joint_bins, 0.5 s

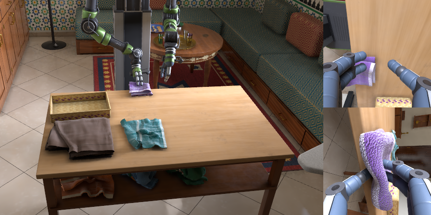R joints -85 -16 78 -38 -64 102, 296 -2 18, 96 0 -28, 28 0 96, 12, tips 0 -14 145, 12 15 146, -12 15 146. L joints -11 -20 115 1 -54 -166, 400 133 122, 0 -17 -99, 100 -1 0, 36, tips 0 27 145, 12 -27 146, -12 -26 146. Torso joints 744. Base. Camera 2204 -292 1036, -83 19 -52, 19 98 5

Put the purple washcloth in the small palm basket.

135 114 171 143 109 103 15 128 128 128 128 128 128 128 128 128 128 128 128 128 128 128 74 128 128 128 128 128 128 128 128 128 128 128 128 128
